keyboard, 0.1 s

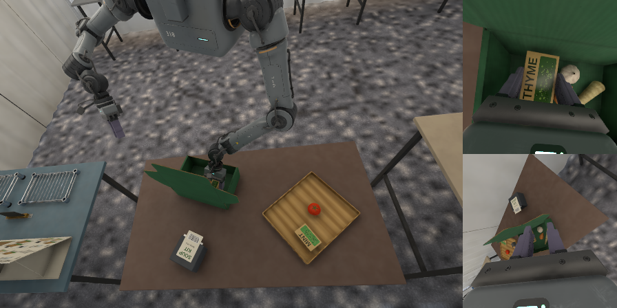R -565 684 560, 12 83 -55, -71 46 53, 30. L -238 1036 444, -21 84 -50, -92 0 39, 64. Base. Camera 1107, -12 84 52, 99 14 0

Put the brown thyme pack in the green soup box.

R> d5 f19 w10 i1 e3 l1 L> f11 x5
